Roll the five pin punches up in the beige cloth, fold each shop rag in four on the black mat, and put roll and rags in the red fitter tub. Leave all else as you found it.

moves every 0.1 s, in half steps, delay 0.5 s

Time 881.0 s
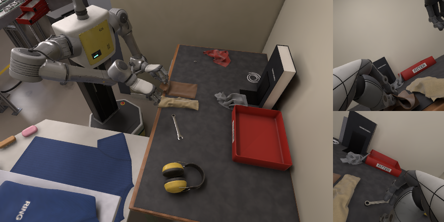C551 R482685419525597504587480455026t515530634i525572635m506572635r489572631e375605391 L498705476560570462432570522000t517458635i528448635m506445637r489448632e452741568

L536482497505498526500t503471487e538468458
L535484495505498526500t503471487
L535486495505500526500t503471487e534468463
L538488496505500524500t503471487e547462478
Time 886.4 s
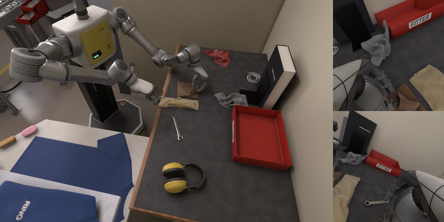C551 R482685419525597504587480455026t515530634i525572635m506572635r489572631e374605391 L547713466471594481407477527015t516465635i525434635m506434635r489433632e489708538

L521494497
L519490498499500498500
L514482498498500495500
L509468500498502490500
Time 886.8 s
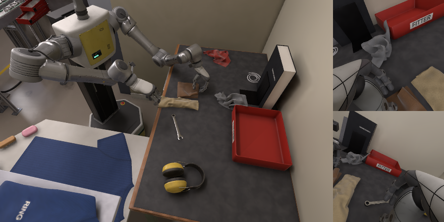C551 R482685419525597504587480455026t515530634i525572635m506572635r489572631e374605391 L550713465471594481407477527032t515474634i525425635m506425635r489424632e490706538

L504458500497502488500
L501456502497502488500
L499456503497504488500
L499458503499504487500
